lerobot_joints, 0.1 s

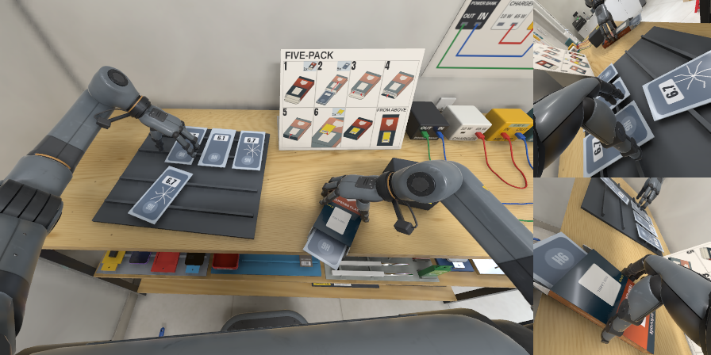R joints -17 55 6 124 -106 65 142, 393 -232 26, 6 -4 -100, 60 80 0, 96, tips 17 -14 122, 29 102 125, 6 100 125, -17 99 121. L joints 51 44 -31 48 -86 94 81, 616 238 57, 3 -1 -100, 21 98 0, 93, tips 17 8 123, 29 -101 125, 6 -101 125, -13 -40 67. Torso joints 637. Base. Head -4 53. Camera 124 -5 533, 60 -4 -80, -7 -100 0
{"right_j1.pos": -17.1, "right_j2.pos": 55.5, "right_j3.pos": 6.2, "right_j4.pos": 124.0, "right_j5.pos": -105.5, "right_j6.pos": 65.2, "right_j7.pos": 142.2, "right_grip.pos": 100, "right_thumb_x.pos": 16.7, "right_thumb_y.pos": -13.6, "right_thumb_z.pos": 121.5, "right_index_x.pos": 28.6, "right_index_y.pos": 101.9, "right_index_z.pos": 124.8, "right_middle_x.pos": 5.6, "right_middle_y.pos": 99.8, "right_middle_z.pos": 124.9, "right_ring_x.pos": -17.3, "right_ring_y.pos": 99.2, "right_ring_z.pos": 120.8, "left_j1.pos": 51.2, "left_j2.pos": 44.1, "left_j3.pos": -31.3, "left_j4.pos": 47.7, "left_j5.pos": -85.5, "left_j6.pos": 94.3, "left_j7.pos": 80.8, "left_grip.pos": 97, "left_thumb_x.pos": 16.6, "left_thumb_y.pos": 7.9, "left_thumb_z.pos": 123.4, "left_index_x.pos": 28.6, "left_index_y.pos": -101.1, "left_index_z.pos": 124.7, "left_middle_x.pos": 5.6, "left_middle_y.pos": -101.4, "left_middle_z.pos": 124.8, "left_ring_x.pos": -13.1, "left_ring_y.pos": -40.1, "left_ring_z.pos": 66.7, "t1.pos": 636.6, "forward.pos": 0.0, "left.pos": 0.0, "turn_left.pos": 0.0, "pan.pos": -4.2, "tilt.pos": 52.7}

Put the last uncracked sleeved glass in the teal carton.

{"right_j1.pos": -17.1, "right_j2.pos": 55.4, "right_j3.pos": 5.9, "right_j4.pos": 123.8, "right_j5.pos": -105.7, "right_j6.pos": 65.1, "right_j7.pos": 142.0, "right_grip.pos": 87, "right_thumb_x.pos": 17.8, "right_thumb_y.pos": 0.1, "right_thumb_z.pos": 125.5, "right_index_x.pos": 29.7, "right_index_y.pos": 97.3, "right_index_z.pos": 125.4, "right_middle_x.pos": 4.6, "right_middle_y.pos": 99.0, "right_middle_z.pos": 125.2, "right_ring_x.pos": -19.3, "right_ring_y.pos": 97.2, "right_ring_z.pos": 120.8, "left_j1.pos": 51.3, "left_j2.pos": 44.0, "left_j3.pos": -31.5, "left_j4.pos": 47.7, "left_j5.pos": -85.7, "left_j6.pos": 94.0, "left_j7.pos": 81.4, "left_grip.pos": 97, "left_thumb_x.pos": 16.9, "left_thumb_y.pos": 7.3, "left_thumb_z.pos": 123.4, "left_index_x.pos": 28.3, "left_index_y.pos": -100.8, "left_index_z.pos": 124.7, "left_middle_x.pos": 5.6, "left_middle_y.pos": -101.5, "left_middle_z.pos": 124.8, "left_ring_x.pos": -13.1, "left_ring_y.pos": -40.1, "left_ring_z.pos": 66.8, "t1.pos": 636.3, "forward.pos": 0.0, "left.pos": 0.0, "turn_left.pos": 0.0, "pan.pos": -4.1, "tilt.pos": 52.7}
